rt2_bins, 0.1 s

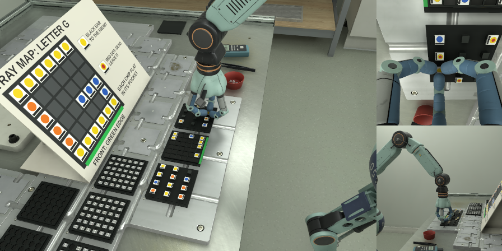R 473 -201 12, 0 0 -100, 70 -72 1, 9, tips 0 -13 132, 10 6 133, -11 6 133. Base. Camera 508 445 606, 3 -71 -70, -100 1 -5

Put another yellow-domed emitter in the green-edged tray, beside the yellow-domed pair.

0 129 128 131 128 128 128 255 128 128 128 128 128 128 128 128 128 128 128 128
